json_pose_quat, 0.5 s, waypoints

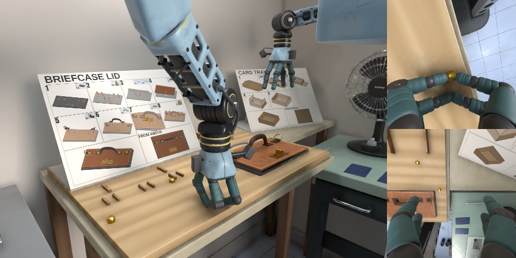R 394 -240 219, 0 1 -100, 1 -100 -1, 112, tips 19 -66 131, 19 66 131, -19 66 131, -19 -66 131. L 207 298 11, 0 0 -100, -94 34 0, 10, tips 19 13 108, 19 -13 108, -19 -6 108, -19 6 108. Base. Camera -135 660 314, 72 -64 -26, -67 -75 -1
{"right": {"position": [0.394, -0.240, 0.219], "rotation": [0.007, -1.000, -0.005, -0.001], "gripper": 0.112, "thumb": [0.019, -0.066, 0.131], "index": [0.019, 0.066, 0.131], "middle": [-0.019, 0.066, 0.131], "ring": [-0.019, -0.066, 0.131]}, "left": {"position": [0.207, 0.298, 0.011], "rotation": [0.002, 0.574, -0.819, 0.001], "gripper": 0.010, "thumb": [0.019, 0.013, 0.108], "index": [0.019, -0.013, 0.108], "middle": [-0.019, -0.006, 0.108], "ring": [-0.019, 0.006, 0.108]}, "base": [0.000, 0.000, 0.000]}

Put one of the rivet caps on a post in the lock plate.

{"right": {"position": [0.393, -0.239, 0.219], "thumb": [0.019, -0.067, 0.131], "ring": [-0.019, -0.067, 0.131]}, "left": {"position": [0.212, 0.265, 0.031], "rotation": [0.001, 0.601, -0.799, -0.001], "gripper": 0.000, "thumb": [0.019, 0.012, 0.107], "index": [0.019, -0.009, 0.105], "middle": [-0.019, -0.003, 0.105], "ring": [-0.019, 0.003, 0.105]}}
